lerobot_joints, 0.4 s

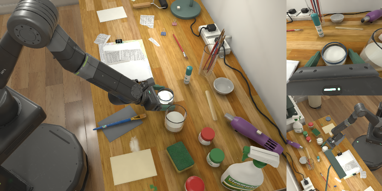R joints 63 54 78 109 22 55, 464 -558 25, 67 -52 -53, -61 -79 0, 93. Torso joints 356. Camera -77 -783 871, 48 30 -82, 53 -85 0
{"j1.pos": 62.5, "j2.pos": 53.9, "j3.pos": 78.4, "j4.pos": 109.2, "j5.pos": 22.3, "j6.pos": 55.4, "grip.pos": 85, "t1.pos": 356.3}

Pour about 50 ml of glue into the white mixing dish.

{"j1.pos": 62.5, "j2.pos": 53.8, "j3.pos": 78.4, "j4.pos": 108.6, "j5.pos": 22.2, "j6.pos": 56.0, "grip.pos": 48, "t1.pos": 356.3}
